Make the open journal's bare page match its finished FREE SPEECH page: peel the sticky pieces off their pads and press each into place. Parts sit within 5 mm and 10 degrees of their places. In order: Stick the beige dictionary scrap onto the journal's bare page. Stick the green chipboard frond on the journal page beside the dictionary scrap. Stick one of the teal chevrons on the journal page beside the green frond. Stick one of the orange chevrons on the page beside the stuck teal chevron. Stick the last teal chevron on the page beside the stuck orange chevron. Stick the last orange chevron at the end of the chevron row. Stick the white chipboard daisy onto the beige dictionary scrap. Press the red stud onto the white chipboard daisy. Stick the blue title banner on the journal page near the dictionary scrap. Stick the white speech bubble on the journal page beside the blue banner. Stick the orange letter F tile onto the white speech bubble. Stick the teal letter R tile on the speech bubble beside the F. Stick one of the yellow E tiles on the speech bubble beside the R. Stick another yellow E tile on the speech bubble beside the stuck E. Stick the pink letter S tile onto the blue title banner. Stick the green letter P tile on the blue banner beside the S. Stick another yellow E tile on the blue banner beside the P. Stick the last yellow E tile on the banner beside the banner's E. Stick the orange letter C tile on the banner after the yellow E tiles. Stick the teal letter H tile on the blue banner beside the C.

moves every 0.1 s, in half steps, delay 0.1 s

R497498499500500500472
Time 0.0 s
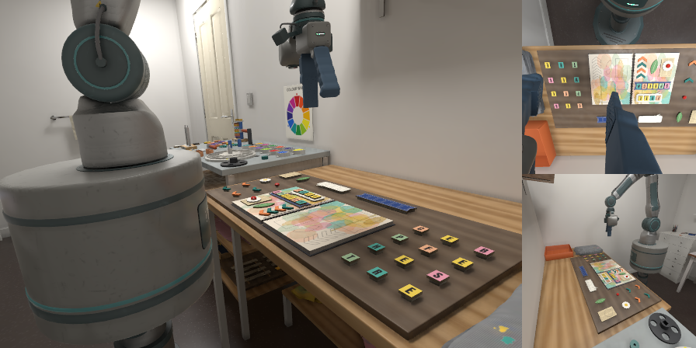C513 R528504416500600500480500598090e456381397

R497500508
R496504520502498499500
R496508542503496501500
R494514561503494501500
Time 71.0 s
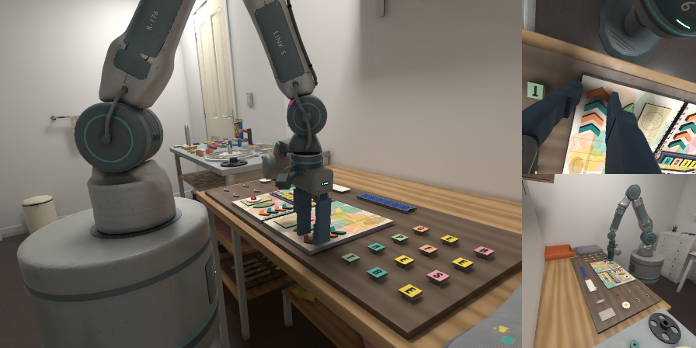C513 R519572397496600507452492587042e483421392

R498512483
R499520498
R498522501
hold
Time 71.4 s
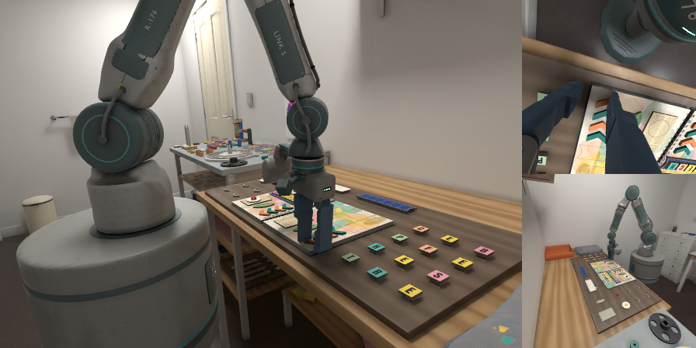C513 R519573395496600508452491587042e484422391

R498522501
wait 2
R499494503500500500500
R498470505500498500509
R492460524500492500500
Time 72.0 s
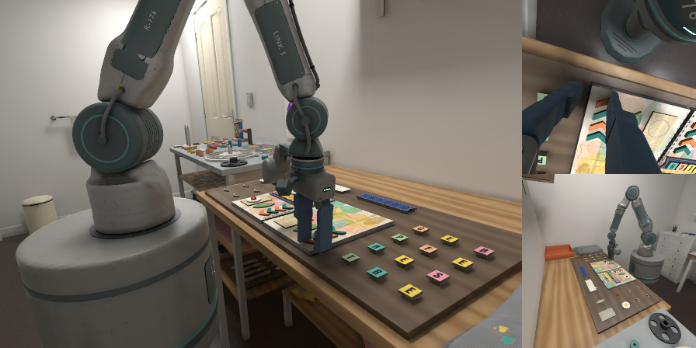C513 R519573395496600508452491587042e484422391

R485464547500486500500
R482478578501476502500
R481486598501470502500
R477490609501466502500
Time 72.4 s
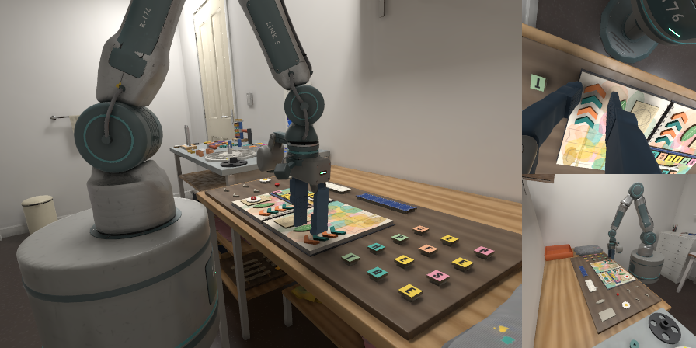C513 R517567404495600507443491582042e477418395

R475492612501466502500
R476494612502466504500
R476496612504466503500
R476496612504464503500
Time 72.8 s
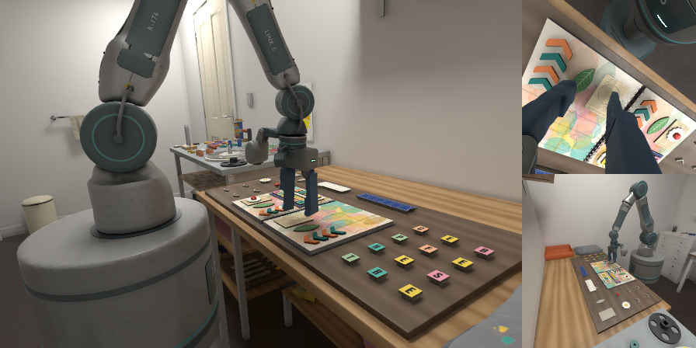C513 R513565426492600505426491566051e475419407

R476498612504464503500
R476498612504466503500
R476498612504466503500
R476498612504466503500
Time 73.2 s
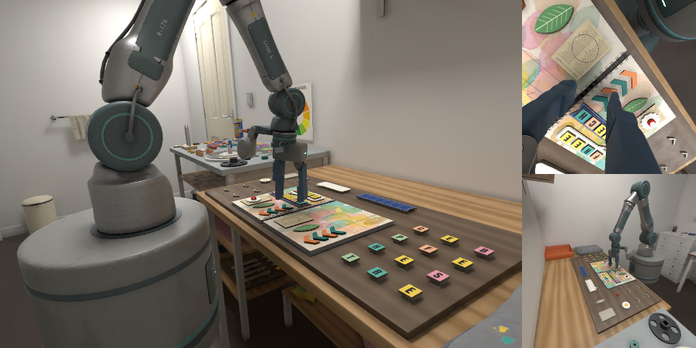C513 R508565452489599503411489543051e473422422

R476500612504466503500
R478500611504466503500
R478502611502466504500
R478502611502464504500
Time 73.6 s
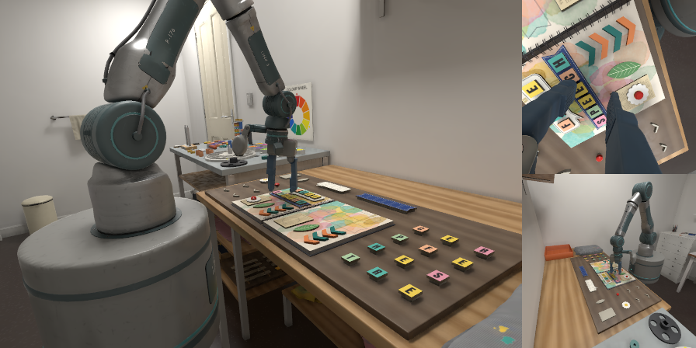C513 R504566475487599500403487521051e473427435

R476502612504464503500
R476502610504466503500
R477502609503466501500
R479504608503466501500
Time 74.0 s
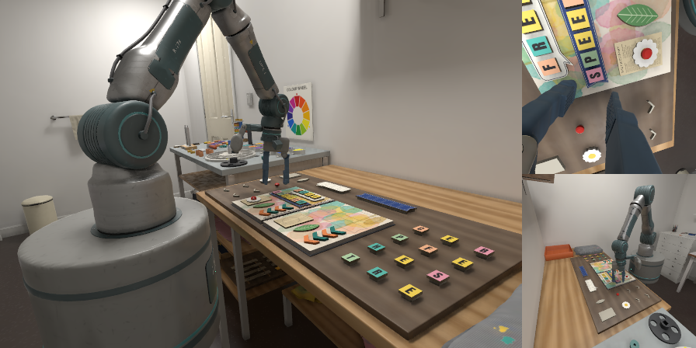C513 R500567495485599497401485499051e472433445

R477506609504466503500
R478508606504466503500
R478508602504466503500
R482508587503468501500
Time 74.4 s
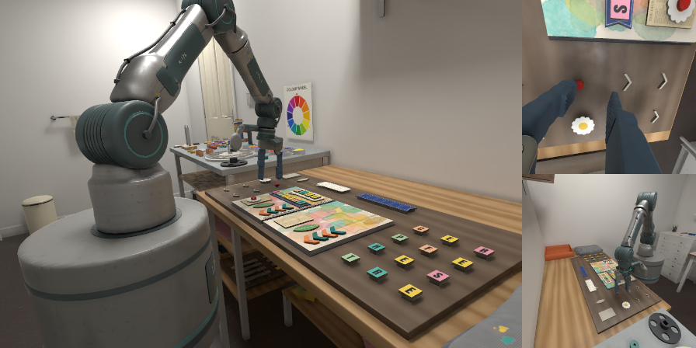C513 R496568517485599494405484475051e470443458

R486508567501470502500
R490506543503476501500
R494502525503484501500
R495498509
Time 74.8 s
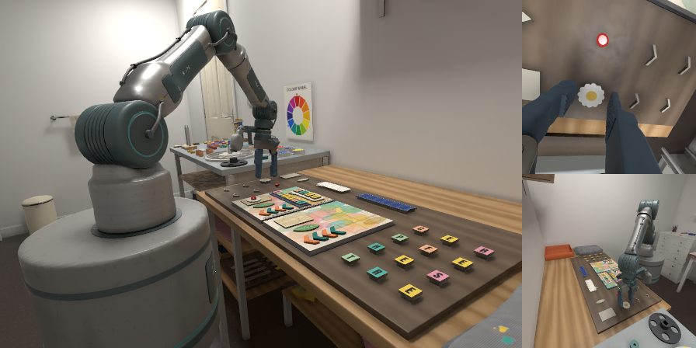C513 R493570532485598491412483455051e469452467

R499498503
hold
hold
hold
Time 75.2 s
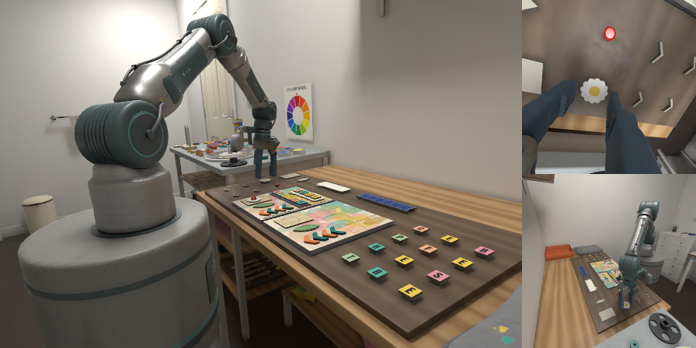C513 R493571534485599492414483452051e469454468

hold
R498496496
hold
R498496496
R498496496
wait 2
R500506496500498500500
R504516494
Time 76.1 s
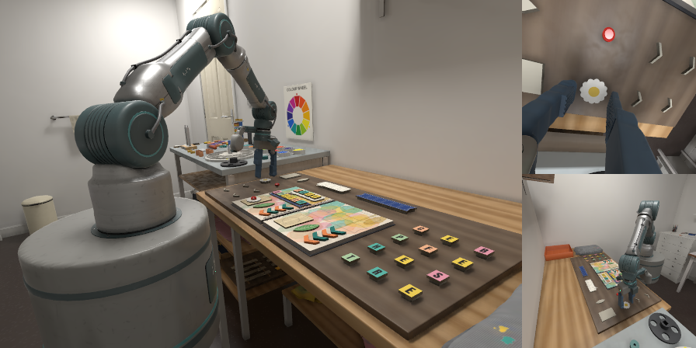C513 R493571533485599492414483452051e469453468

R504520494
R501516497
R499508498
R500502500
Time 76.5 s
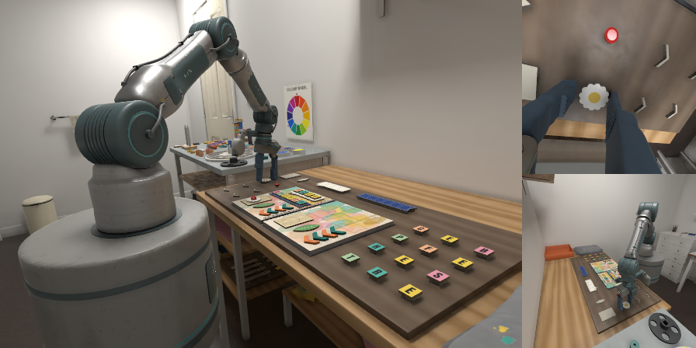C513 R494575533485598491414483452051e470455469

hold
R499498498500500500488
hold
hold
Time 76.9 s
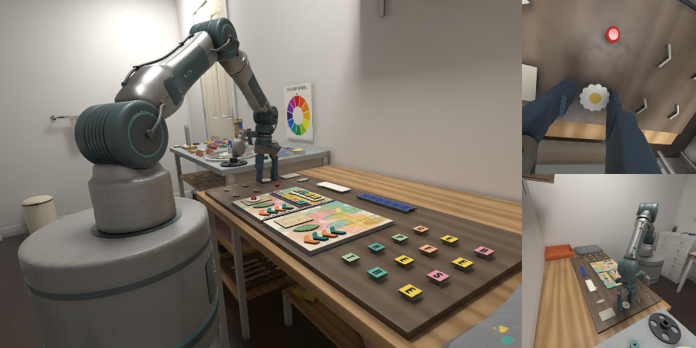C513 R494575533485598491414483452051e470456469

hold
hold
hold
hold
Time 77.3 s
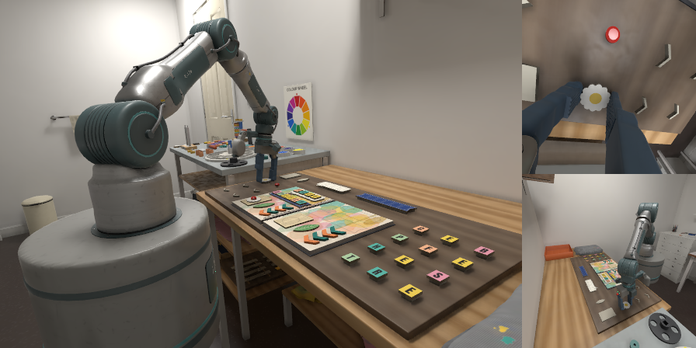C513 R494575533485598491414482452043e470456469

hold
R502494499
R504492500
R504486494
R501478484502500499500
R504470462
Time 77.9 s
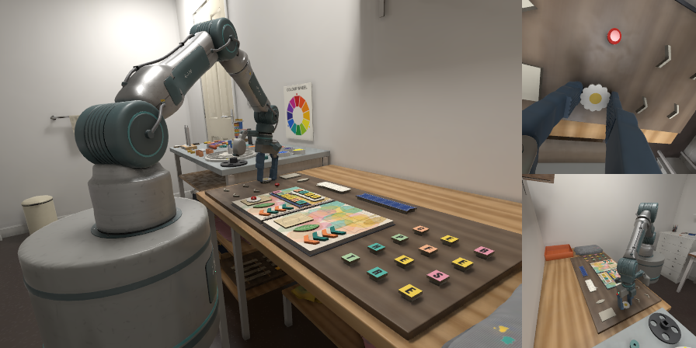C513 R495574533485598491414482452043e470455469

R507468441501500497500
R512472414
R513474394501500497500
R515480384
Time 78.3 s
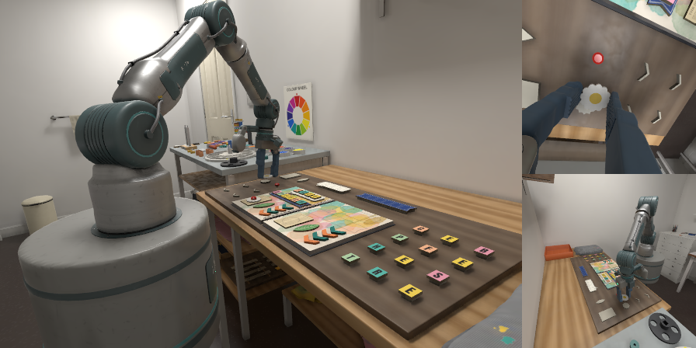C513 R496568519486599493414484452043e470442458

R514482382499500498500
R515488384499500498500
R514490382
R514492382499500498500
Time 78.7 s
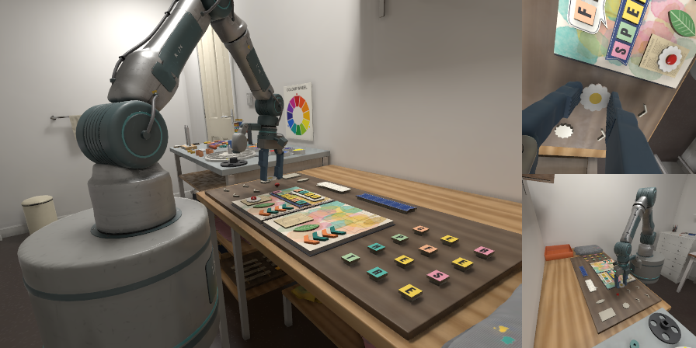C513 R499566499487599494414486451043e470434447

R514492382498500496500
R515494384
R515496384501500497500
R516498383
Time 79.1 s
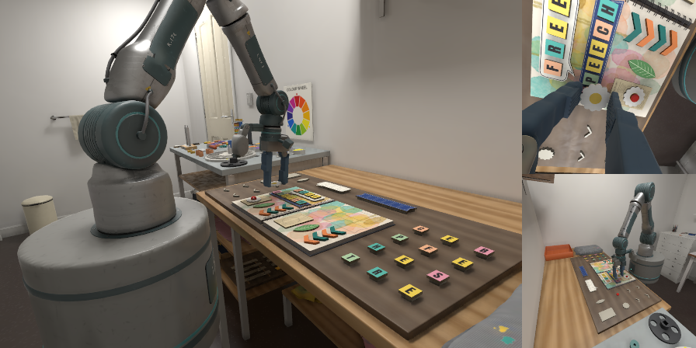C513 R502565475489599494414487451043e470426435

R516498381498500496500
R516500381498500496500
R515502384
R515506384499500498500
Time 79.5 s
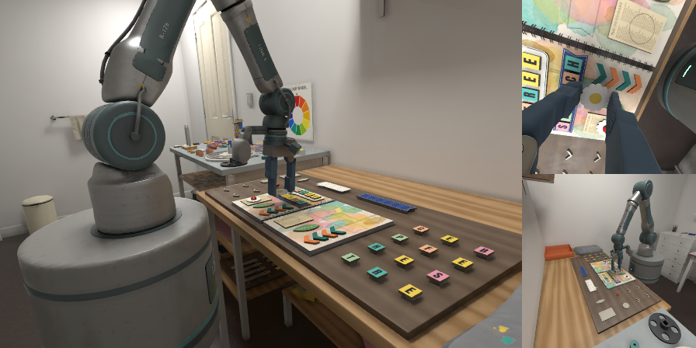C513 R505565451490599496413489451043e471421422

R515508388498498496500
R512508405
R509508427498500496500
R507508450
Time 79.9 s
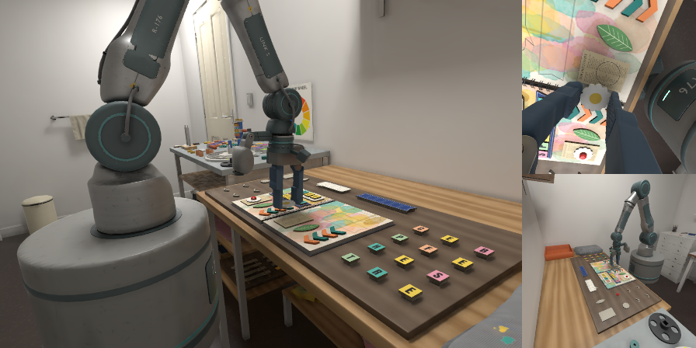C513 R508567427492600496414491451043e473419410

R506506471499500498500
R502502486
hold
hold
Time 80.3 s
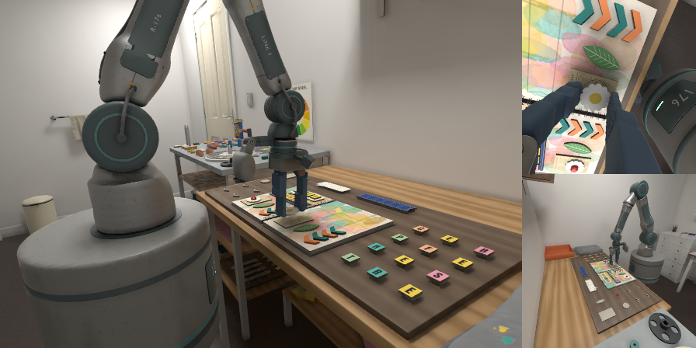C513 R509568422493600496413492451043e474419409

hold
hold
hold
R498498501
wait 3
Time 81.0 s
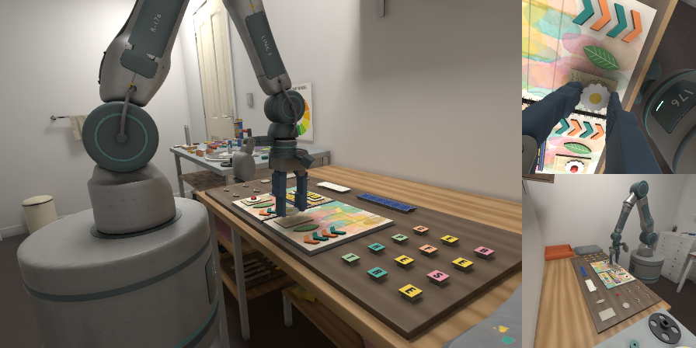C513 R509568422493600496413492451043e474419409

R500510500
R500522500500502500500
R502524499
R499516498
R497508499502500499500
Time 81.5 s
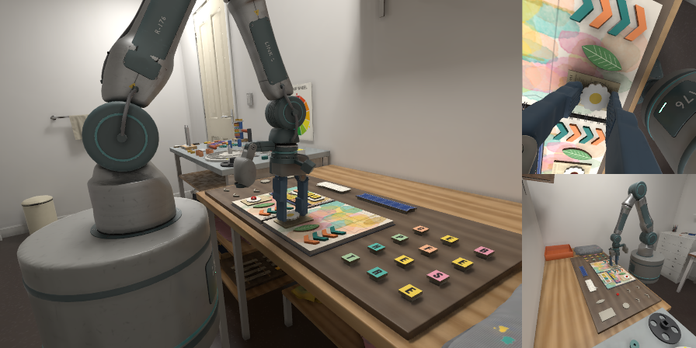C513 R509572422492600496413491451043e478421410

R497504499502500499510
R499500498500500500504
hold
hold
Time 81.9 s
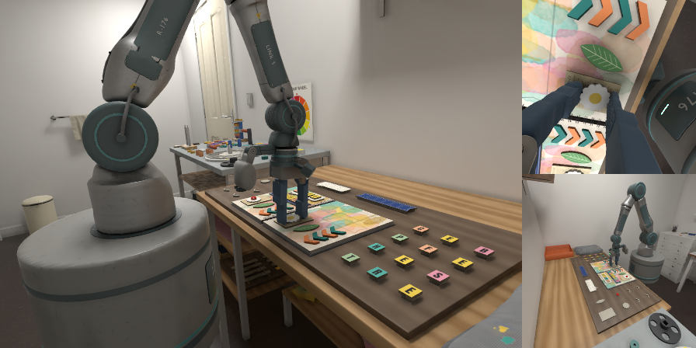C513 R509573422493600496413492451049e479422411

hold
hold
hold
R497492499
R500484500
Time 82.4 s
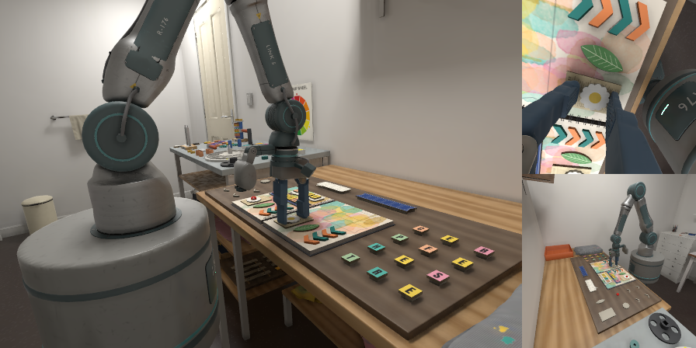C513 R509573422493600496413492451047e479422411

R519484511
R536492520
R530504516
R512512505
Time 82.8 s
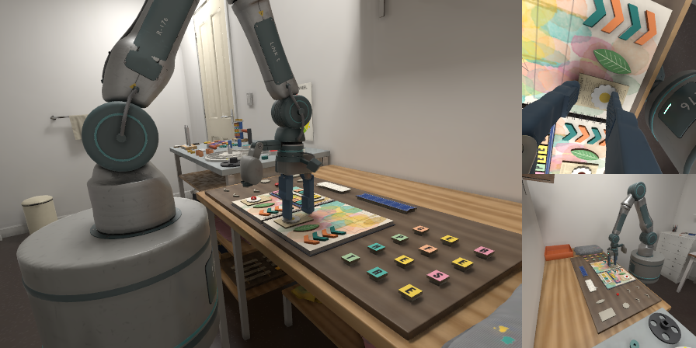C513 R514571425493600496413492451047e479422411

R497518499
R497522499
R497524499
hold
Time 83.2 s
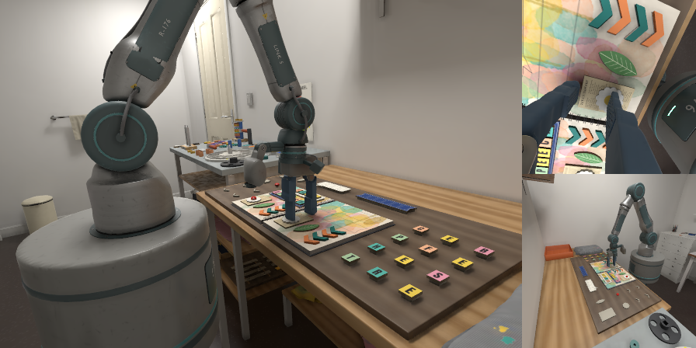C513 R515572425493600496413492451047e481423412

hold
R497494499
R496470502500500500476
R494458521
R492464544499500503500
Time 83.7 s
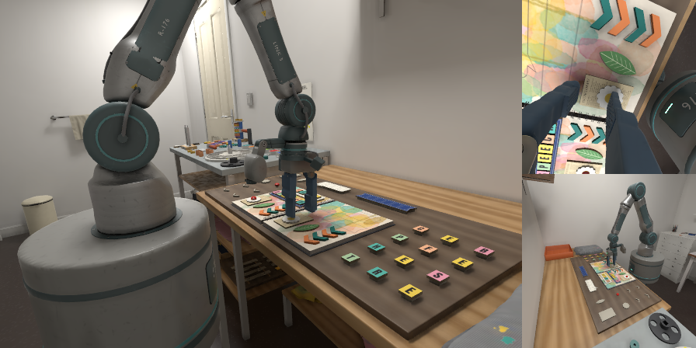C513 R515569426492600496413491451046e479422411

R491478573498500505500
R491488591497500508500
R488492604496500506500
R489496605496500506500
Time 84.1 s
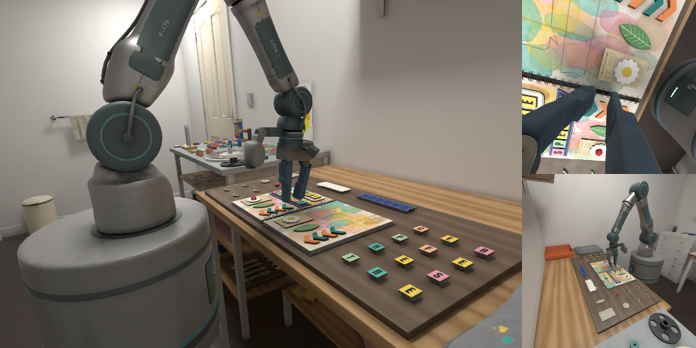C513 R513565441489599493413487452023e476421417

R487498606499500507500
R489500605499500507500
R489500605499500507500
R490502607497500508500
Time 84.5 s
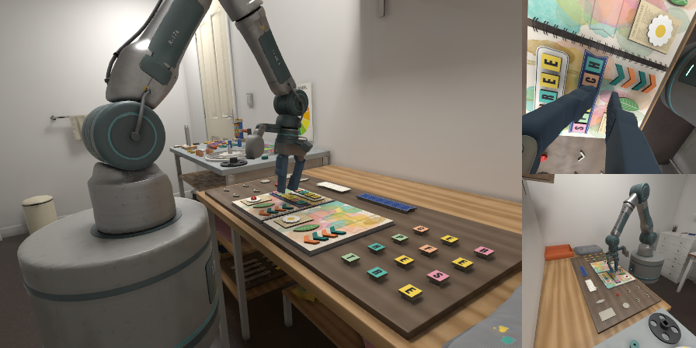C513 R511565463484598490414482452023e477426429

R489504605497500508500
R489506605499500507500
R489506605499500507500
R489508605499502507500
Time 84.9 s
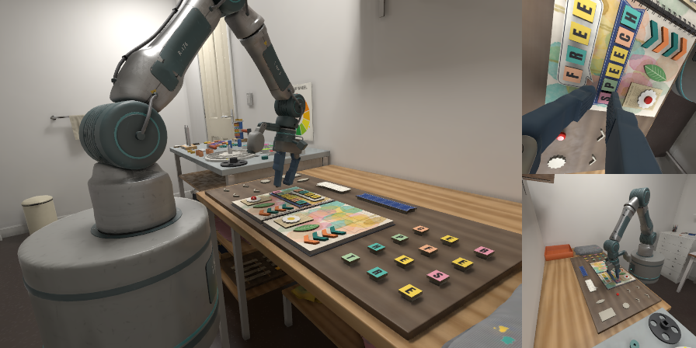C513 R509567488478597487415475453023e479437445

R490510603499500507500
R489512596499500507500
R491512582499500507500
R493510563498502505500
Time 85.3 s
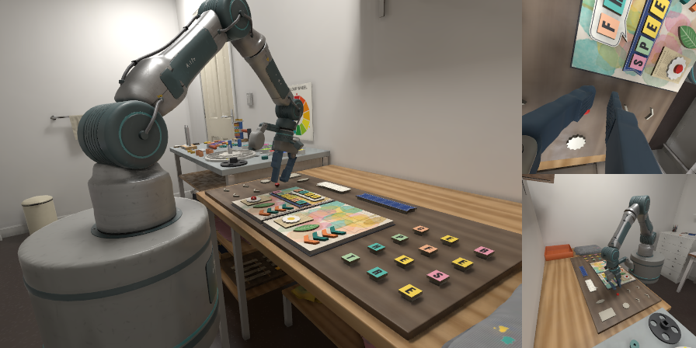C513 R507569506474595485417470454023e480446455

R496508542498500505500
R496504524
R498502510501500502500
hold
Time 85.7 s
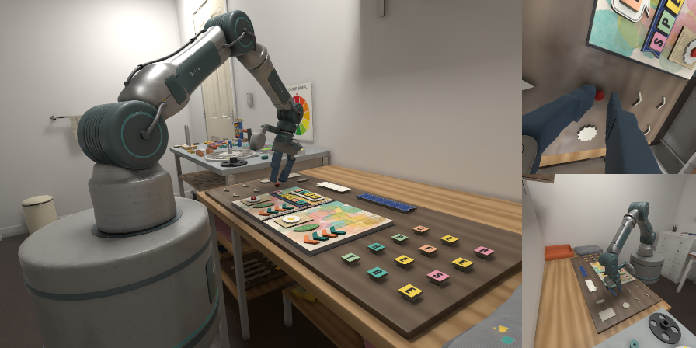C513 R507571515471594483418467454023e481455462

hold
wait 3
R498496496
hold
hold
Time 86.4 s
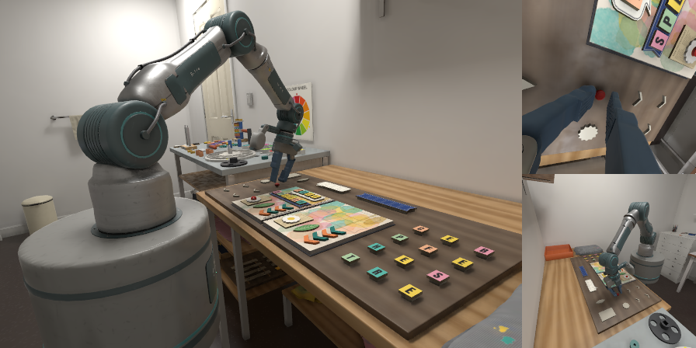C513 R507571515471594484418467454023e481455462

hold
R499508498
R499516498
R499520498
R501516497
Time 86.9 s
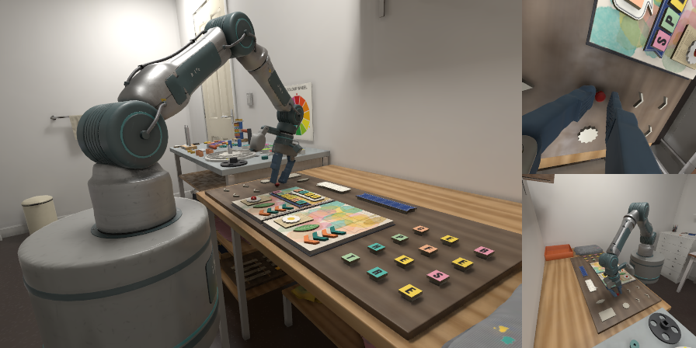C513 R507573515471594484418466454023e482456462

R501508497
R501502497
hold
R499498498500500500489
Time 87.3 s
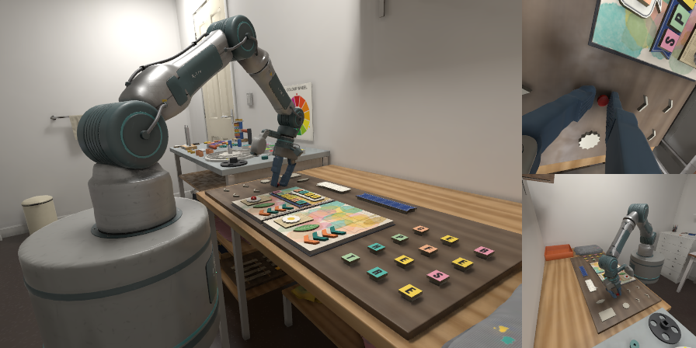C513 R507576515471594484418467454023e482457463

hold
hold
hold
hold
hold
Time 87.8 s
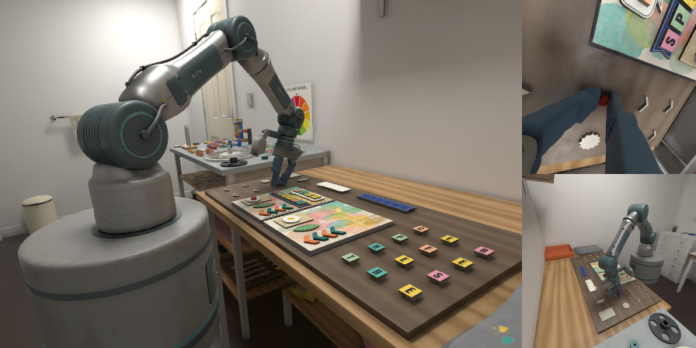C513 R507576515471594484418467454015e483457463

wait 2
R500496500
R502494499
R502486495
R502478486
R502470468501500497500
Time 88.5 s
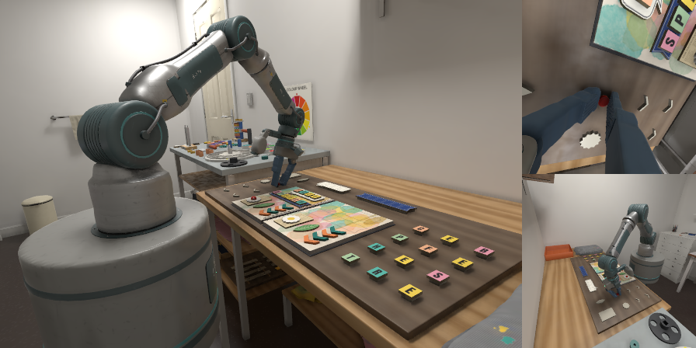C513 R508575515471594484418466454015e483457463

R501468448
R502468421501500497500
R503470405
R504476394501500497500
